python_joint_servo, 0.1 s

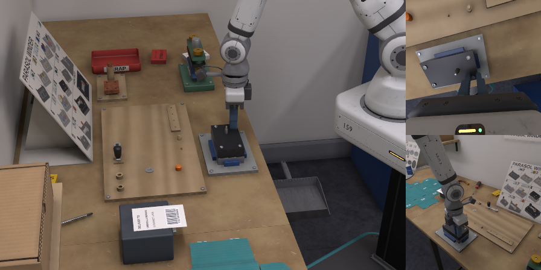R joints 49 36 128 0 17 168, 325 -306 58, 0 0 -100, -60 -80 0, 14. Torso joints 525. Base. Camera 1316 889 1020, -50 -67 -54, -80 60 0
arm.servo_j([0.858, 0.628, 2.229, -0.001, 0.288, 2.925])
arm.gripper.move(0.014)
torso.move(0.525)
base.move(0.000, 0.000, 0.000)

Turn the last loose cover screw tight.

arm.servo_j([0.857, 0.627, 2.229, -0.006, 0.290, 2.625])
